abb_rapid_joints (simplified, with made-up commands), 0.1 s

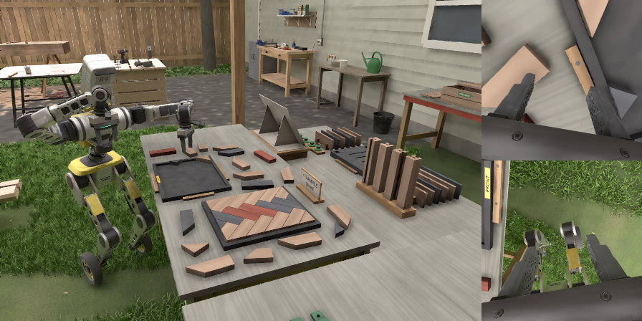R joints 120 35 -83 98 -61 109 -111, 382 -131 237, 0 0 -100, 0 -100 0, 60. L joints 91 72 -79 118 -84 100 69, 369 310 67, 0 0 -100, 38 -92 0, 65. Torso joints 282. Base. Camera 1727 -748 749, -61 68 -41, 74 67 -1
T_ROB_R: MoveAbsJ [119.6,35.1,-83.4,98.1,-61.1,108.8,-110.6], v10, fine, tool0;
T_ROB_R: g_MoveTo 59.6;
T_ROB_L: MoveAbsJ [91.4,72.4,-79.4,118.1,-84.0,100.3,68.7], v10, fine, tool0;
T_ROB_L: g_MoveTo 64.7;
Set_torso [282.5];
Set_base [0.0,0.0,0.0];

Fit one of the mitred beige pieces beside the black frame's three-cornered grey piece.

T_ROB_L: MoveAbsJ [90.1,80.9,-78.0,116.9,-84.5,100.7,38.5], v400, fine, tool0;
Set_base [0.2,0.0,0.0];
